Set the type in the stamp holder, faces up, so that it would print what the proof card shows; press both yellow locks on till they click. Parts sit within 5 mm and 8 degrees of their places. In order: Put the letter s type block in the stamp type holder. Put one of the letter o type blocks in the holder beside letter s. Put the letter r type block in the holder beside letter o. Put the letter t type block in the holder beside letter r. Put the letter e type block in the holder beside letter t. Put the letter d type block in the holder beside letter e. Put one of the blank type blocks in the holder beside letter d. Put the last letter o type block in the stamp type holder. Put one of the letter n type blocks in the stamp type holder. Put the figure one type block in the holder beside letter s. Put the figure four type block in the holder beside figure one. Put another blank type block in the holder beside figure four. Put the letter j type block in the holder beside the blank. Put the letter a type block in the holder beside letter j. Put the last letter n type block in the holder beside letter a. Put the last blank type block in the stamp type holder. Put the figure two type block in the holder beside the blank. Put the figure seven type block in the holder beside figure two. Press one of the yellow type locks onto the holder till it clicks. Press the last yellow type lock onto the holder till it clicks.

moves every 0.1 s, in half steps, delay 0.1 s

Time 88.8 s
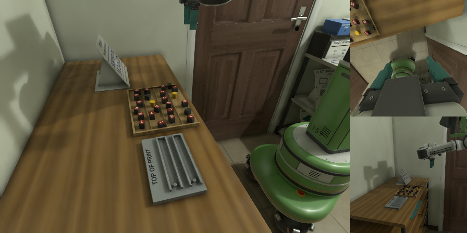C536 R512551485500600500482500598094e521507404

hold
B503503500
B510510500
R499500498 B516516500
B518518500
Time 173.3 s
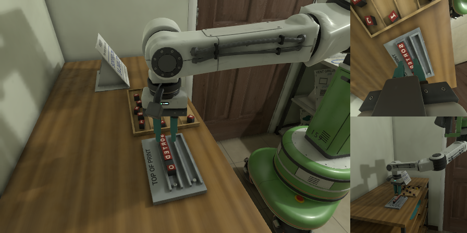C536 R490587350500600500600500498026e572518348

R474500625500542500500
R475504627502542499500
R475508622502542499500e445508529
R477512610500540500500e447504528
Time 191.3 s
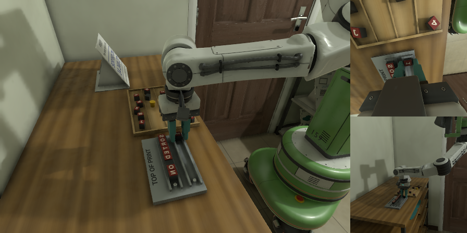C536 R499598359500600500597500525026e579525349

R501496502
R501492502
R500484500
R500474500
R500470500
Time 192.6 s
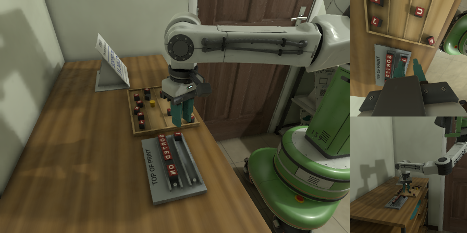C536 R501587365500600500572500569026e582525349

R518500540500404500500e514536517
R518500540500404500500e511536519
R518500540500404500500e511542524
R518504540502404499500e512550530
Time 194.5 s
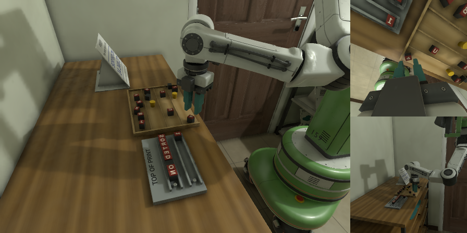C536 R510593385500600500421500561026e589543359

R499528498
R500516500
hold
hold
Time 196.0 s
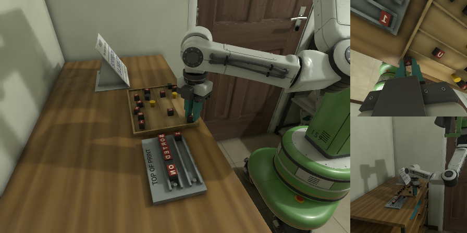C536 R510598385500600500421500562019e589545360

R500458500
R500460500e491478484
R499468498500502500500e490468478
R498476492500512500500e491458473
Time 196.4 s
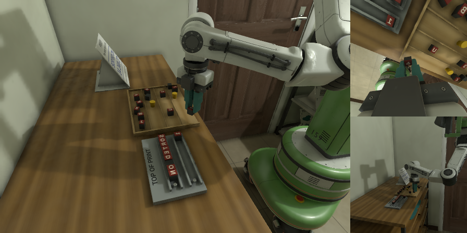C536 R510590385500600500421500562019e588542358

R497482486498526501500e495460475
R493488479499546503500e501464477
R489494472498568505500e503464477
R487498461497582506500e505460476
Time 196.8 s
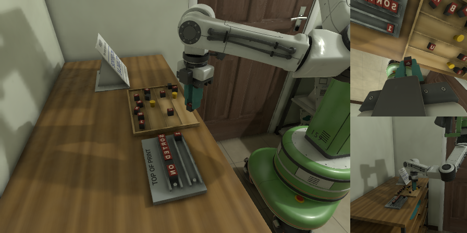C536 R509586382499600500435500576019e587534353

R486500455496590505500
R484500452494596506500e507470484
R484500452492596507500
R485498453491596505500
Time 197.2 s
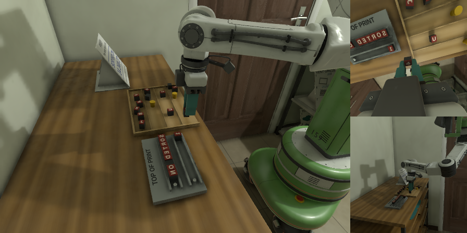C536 R506586373494600499495501600019e588526348

R483498454489596504500
R483502454489596504500
R483506454489594504500
R485510458489588504500e501474490
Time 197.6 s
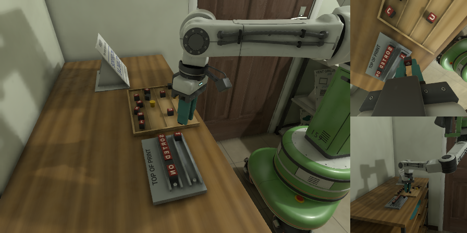C536 R502586363490599497562509578019e589519345

R488514467489578504500e501480493
R492512474490558503500
R496512484494536501500
R498506492497518502500
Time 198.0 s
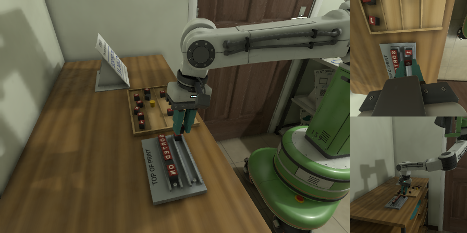C536 R500589355486599497593515532019e589515344

R500502500498506501500
hold
hold
R500498500
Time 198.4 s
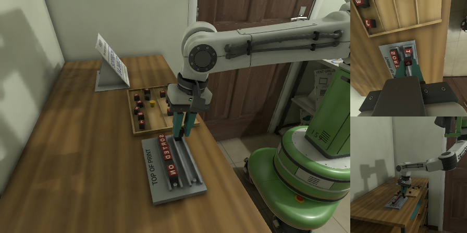C536 R500590354485599496596516525019e589515344

hold
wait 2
R500518500500500500504
R500536500
R500532500
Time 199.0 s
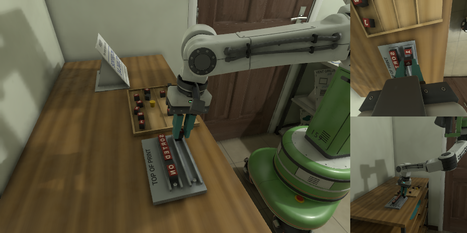C536 R500592354485599496596516525019e589516344

R502516499
R504506500
R508502502
hold
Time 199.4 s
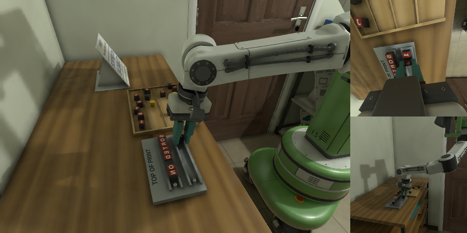C536 R500596354485599496596516525019e589519345

R504502502502500495500
R501506502503500489500
R500508504505500484500
R498508505505500481500
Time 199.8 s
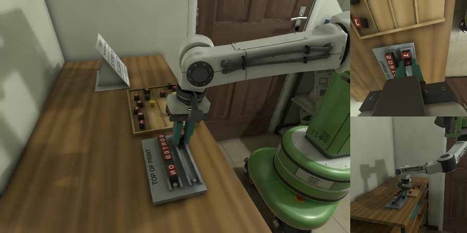C536 R500596354489599497596512525019e587519345

R497508506504500479500
R498506505504500486500
R499500503502500495500
hold
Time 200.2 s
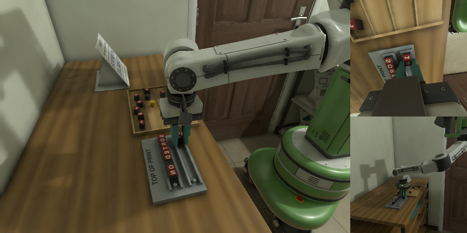C536 R499598355500600500597500525019e579518346

hold
R500500500500500500510
R500500500500500500507
hold
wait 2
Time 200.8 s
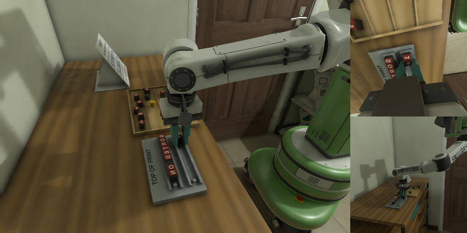C536 R499598355500600500597500525023e579518346

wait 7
R500498500
R500494500
R500486500
R502478499
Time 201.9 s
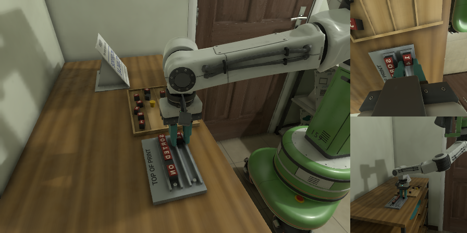C536 R499597355500600500597500525026e579518346

R501472502e502480492
R500470504e501478493
R500472512500504500500
R498476522500512500500
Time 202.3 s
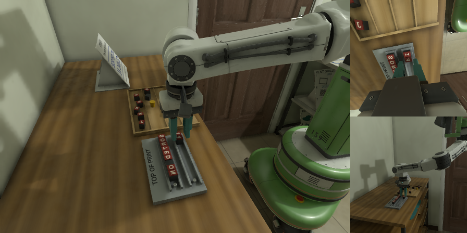C536 R499592355500600500597500525026e579515345

R496482541500524500500
R493486564500538500500
R491492586500548500500
R488496601500556500500e458494510
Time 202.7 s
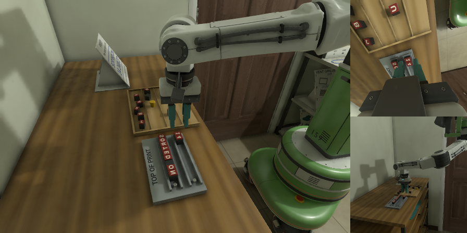C536 R498588364500600500600500508026e577513345

R489500610500560500500e446492514
R488500613500560500500
R488500613502560499500
R488498613502560499500
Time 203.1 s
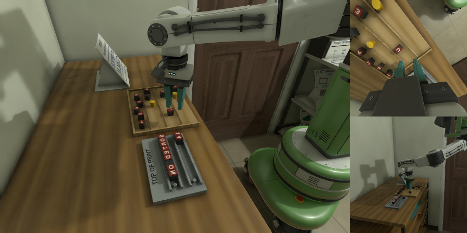C536 R496587387500600500594500465026e567512348

R488498613500560500500
R488500613500562500500e425496542
R486502614500562500500e422496549
R486506614500560500500e425500554
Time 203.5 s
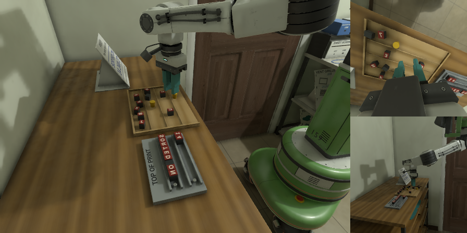C536 R493587411500600500568500427026e551512356

R490510604502556499500e431504557
R491514590502552499500
R493514568501542502500
R494512550501530502500
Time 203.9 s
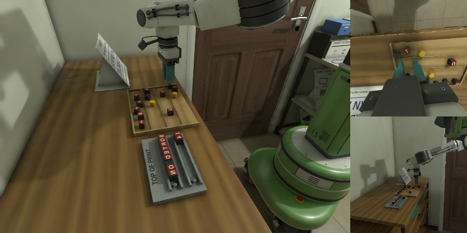C536 R490590433501600500532499405026e536512368

R498508529500516500500
R500504512500506500500
hold
hold
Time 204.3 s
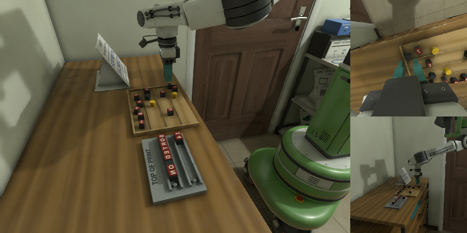C536 R489592440500600500517500401026e532514373

hold
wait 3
R497482499500500500540
R496462500500500500540
R495448498500500500540
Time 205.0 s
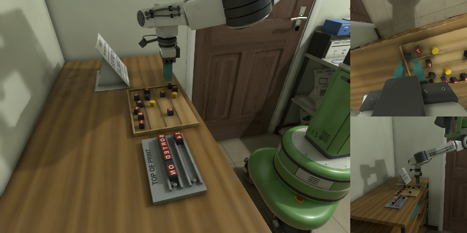C536 R489590440500600500517500402026e532513372

R495442498500500500540
R493436499500500500540e494464494
R493438499500500500538e493458495
R495452498
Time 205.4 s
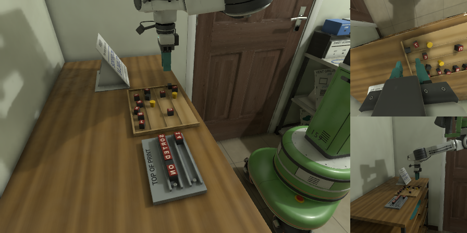C536 R487578440500600500517500402041e531506371

R497468499
R498482501
hold
hold
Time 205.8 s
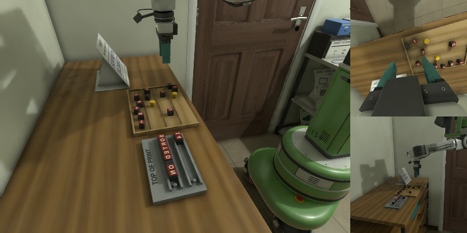C536 R486570440500600500517500402070e530501370

hold
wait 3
R503524501500500500460
R505552502500500500460
R509576500500500500460
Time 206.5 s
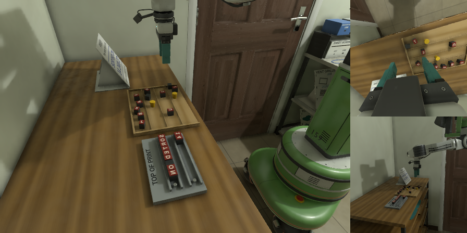C536 R487572440500600500517500402070e530503371

R510582501
R507570501500500500466
R505548502
R503524501
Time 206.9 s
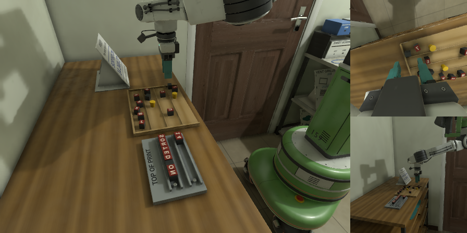C536 R488589440501600500517500401043e532512372

hold
hold
hold
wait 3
R502516499e500502500
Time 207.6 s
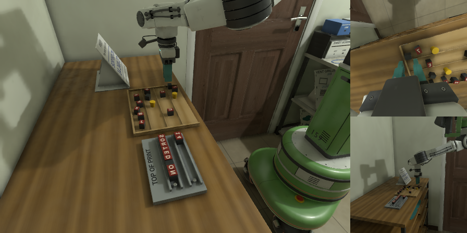C536 R489592440500600500517500401027e532514373

R502532499501498502500
R500534500
R500528500
R500516500
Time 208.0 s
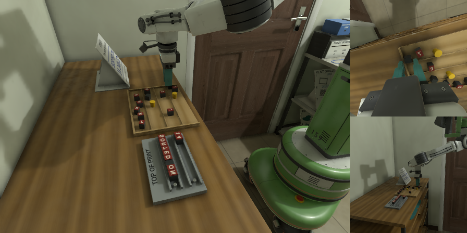C536 R489597440500600500518500402027e532516373

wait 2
R501498502500500500474
R500500500
R500500500
hold
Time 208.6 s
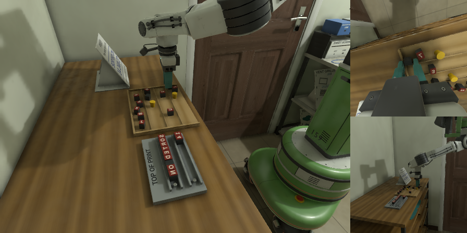C536 R489599440500600500518500402027e533518374

hold
hold
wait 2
R500486500
R500472500
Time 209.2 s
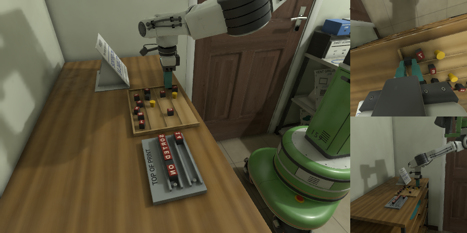C536 R489599440500600500518500402019e533518374

R500462500
R502458499
R501460497
R501468493
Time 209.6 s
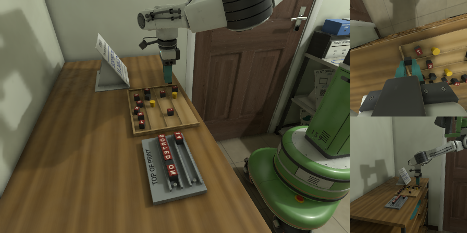C536 R489592440500600500518500402019e532514372

R502476483500492500500
R505482468498482501500
R508488445499470503500e534488462
R509494423500458504500e550492451
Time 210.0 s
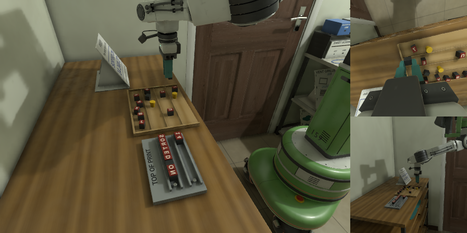C536 R489586436499600500524500403019e534511369

R512498404500448504500e569498440
R513500389500442504500e580500439
R514500382501440506500e588500441
R514500379501440506500
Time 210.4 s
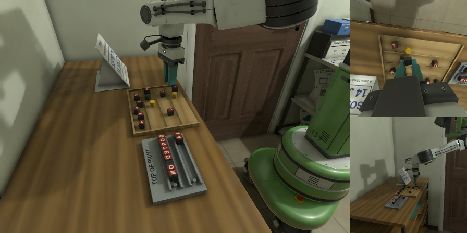C536 R492586416496600499558502418019e549510357

R515500381501440506500
R515500381501440506500
R514500382503440505500
R514500382504440507500e577502477
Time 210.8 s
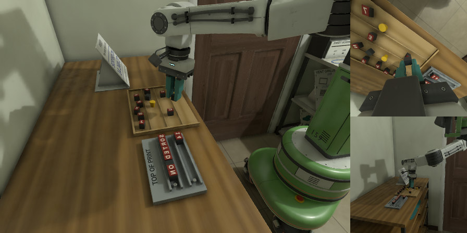C536 R495586390492600498588506452019e568511347

R514502382504440507500e572504482
R515506384504442507500e565510489
R513510398506446506500e554514494
R510512416504452507500e538514499
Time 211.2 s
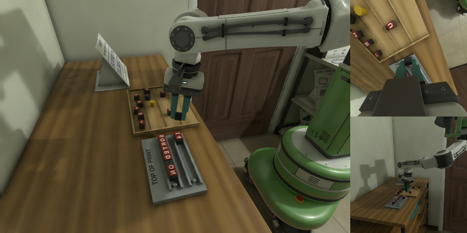C536 R499586365488599497599512495019e584513344

R507514439503464505500e526514501
R504512459502478503500e517510502
R503506480501490502500
hold
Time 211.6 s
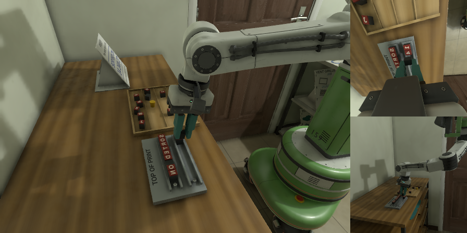C536 R500589351485599496596515523019e590516344

hold
R501498502500500500500
hold
hold
R500500500
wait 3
R498518501500500500504
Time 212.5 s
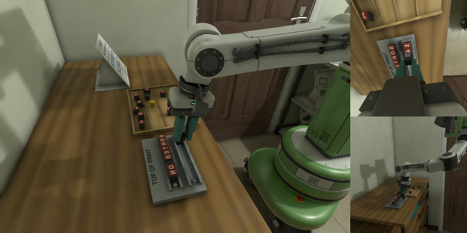C536 R501590350485599496596516524019e590516344

R499534503
R501530502
R502514499
R504506500
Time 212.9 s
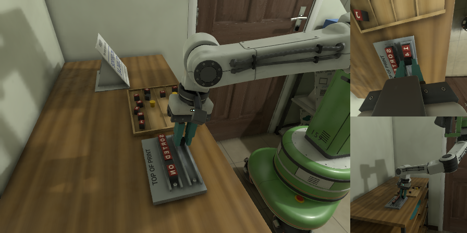C536 R501595350485599496596516524019e590519345

R506502503
R505502502
R503502501501500497500
R501506502503500489500
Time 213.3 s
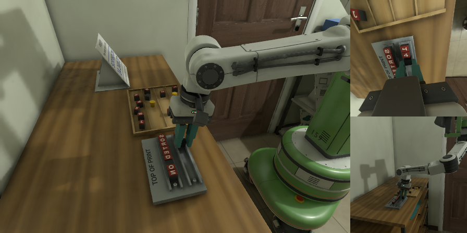C536 R501595350484599496596516524019e591520345

R499508503505500484500
R498508505505500481500
R497506506504500479500
hold
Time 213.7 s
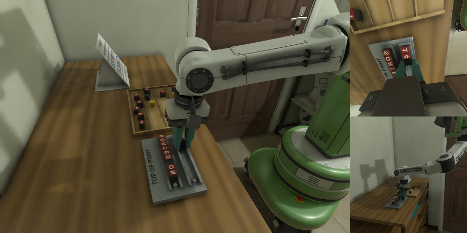C536 R501597351494600499597506525019e585519346

R498502501
hold
hold
R501498502502500499510
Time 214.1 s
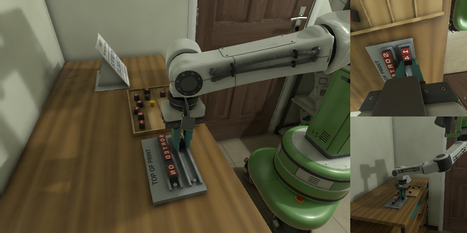C536 R500598351500600500597500525019e581519346

R501498502502500499507
R500500500500500500500
R500500500
hold
